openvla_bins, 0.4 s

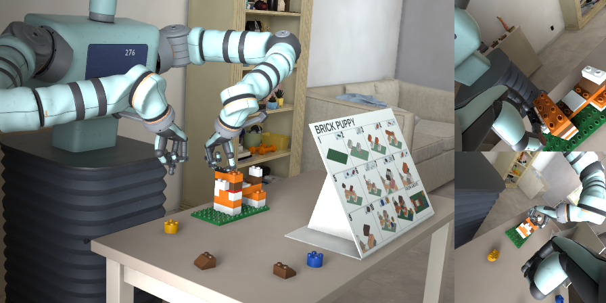R -115 39 1206, -4 98 21, 62 -14 77, 0, tips 18 37 68, 14 40 105, 5 36 62. L -14 49 1411, 12 96 23, 74 6 -67, 17, tips 14 -18 91, 14 -58 92, 5 -37 53. Base. Camera 467, 5 -98 -22

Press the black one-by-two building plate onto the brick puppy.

128 128 128 128 128 128 0 128 128 128 128 128 128 128 128 128 128 131 129 128 128 126 4 128 128 128 128 128 128 128 128 128 128 128 128
